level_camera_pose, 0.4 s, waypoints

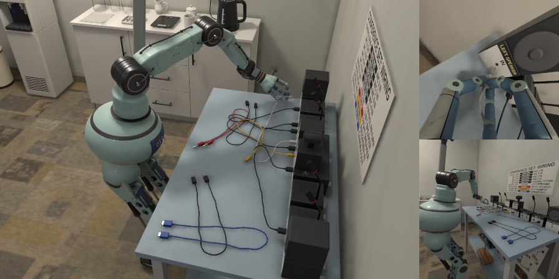R 387 973 1580, 83 51 -21, 5 -43 -90, 5, tips 0 -13 145, 4 2 141, -12 9 146. Base. Camera 1027, 0 62 78, 100 0 0
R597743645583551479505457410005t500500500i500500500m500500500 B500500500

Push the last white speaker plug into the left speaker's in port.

R598743645584551480504457410000t499512493i502499501m512485490
